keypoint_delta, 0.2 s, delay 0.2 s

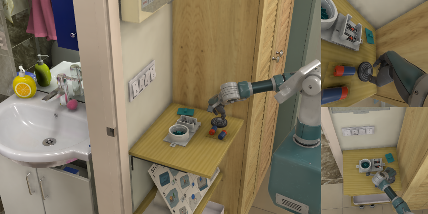R 249 1107 1694, 27 94 21, -58 -2 82, 18, tips 15 24 124, 15 69 125, 7 44 74, -10 41 66, -21 39 60. Base. Camera 1155, -1 53 85, 100 1 0

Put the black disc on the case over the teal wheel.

R500505502498500502503501495t500500500i500500500m500500500r500500500l500500500 B500500500
